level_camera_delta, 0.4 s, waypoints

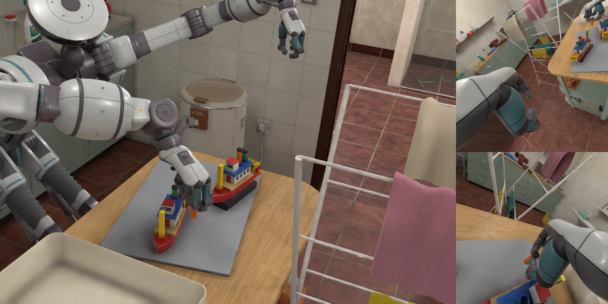R -36 777 1119, 6 100 -5, 63 -8 -77, 2, tips 24 40 133, 27 70 136, 9 54 83. L 261 585 1841, 0 100 0, -49 0 87, 13, tips 24 -35 133, 26 -81 135, 9 -54 93. Camera 891, 3 48 88, 100 -7 0

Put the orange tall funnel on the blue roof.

R442460548499480501498t501507498i501494497m500501496 L499500499500500500501i500500500m500500500
